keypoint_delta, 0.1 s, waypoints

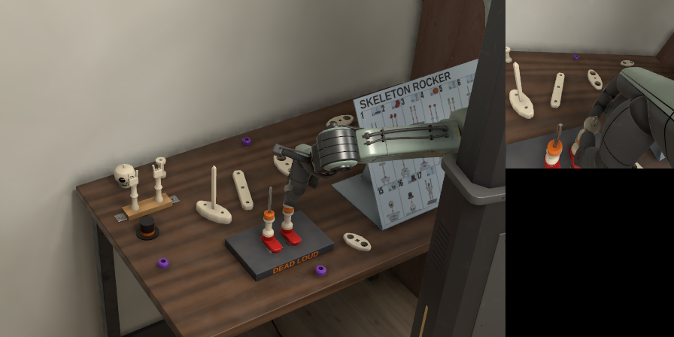R 113 1083 1375, -30 95 4, 14 0 99, 10, tips 23 35 129, 24 75 130, 8 54 76, -13 52 68. Base. Camera 1216, 2 60 80, 100 -3 0

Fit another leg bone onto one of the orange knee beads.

R505490500499500494501500506t500494501i499506500m500500502r500500502 B500500500
